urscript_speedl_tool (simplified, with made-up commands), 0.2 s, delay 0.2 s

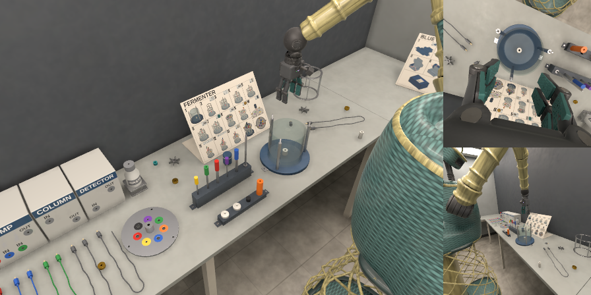R 247 775 1144, 0 100 0, -75 0 -66, 70. Base. Camera 1112, -2 68 73, 100 3 0

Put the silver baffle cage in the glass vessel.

speedl(in_tool([-0.106, -0.209, 0.051, 0.00, 0.00, 0.00]), a=5)
rq_move(96)
set_base([0.000, 0.000, 0.00])
